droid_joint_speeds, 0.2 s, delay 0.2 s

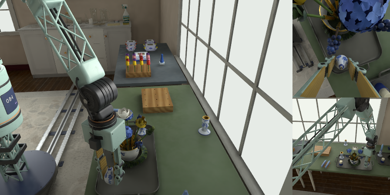R joints 36 59 89 0 32 -95, 733 -519 54, 0 -1 -100, 85 -52 1, 50. Torso joints 158. Base. Camera 847 -1096 689, 4 88 -48, 100 -6 -3

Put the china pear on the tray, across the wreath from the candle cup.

[-0.01, 0.06, -0.04, -0.01, -0.02, 0.04, 0.75, 0.000, 0.000, 0.000, 0.00]
